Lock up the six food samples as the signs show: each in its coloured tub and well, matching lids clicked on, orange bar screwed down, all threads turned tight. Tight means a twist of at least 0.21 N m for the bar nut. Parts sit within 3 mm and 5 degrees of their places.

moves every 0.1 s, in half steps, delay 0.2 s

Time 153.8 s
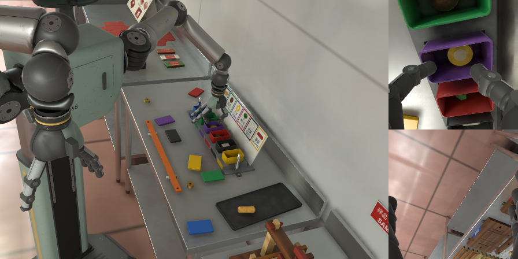C536 R448640387500600501563500578126t500425645i523574647m500574647r477574647e377573412 L548757625500600500599499512038t500529645i523398630m500473647r477400632e491637633

L487498500500484500500t500512500m500488500r500498498
L489498501500484500500t500513500m500488500
L489498501500486500500t500513500m500488500
L489498501500488500500t500513500m500488500
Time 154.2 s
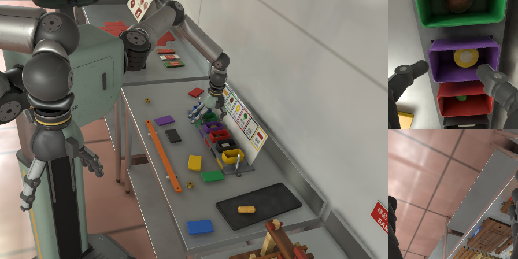C536 R448640387500600500563500578126t500425645i523574647m500574647r477574647e377573412 L546757625500600501597500523061t500540645i523398630m500461647r477401632e489637634

L487498500500488500500t500510500
L487498500500488500500
L489502501500490500500
L493516502
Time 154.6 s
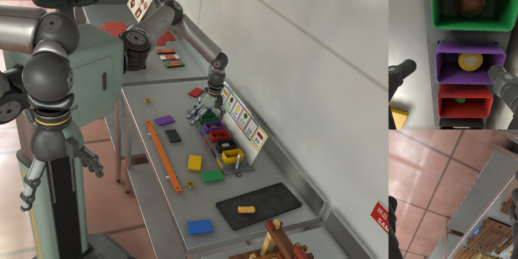C536 R448640387500600501563500578126t500425645i523574647m500574647r477574647e377573412 L544757625500600501594500533087t500553645i523398630m500448647r477401632e488637635

L496530502
L497532500
L498524499
L497512500
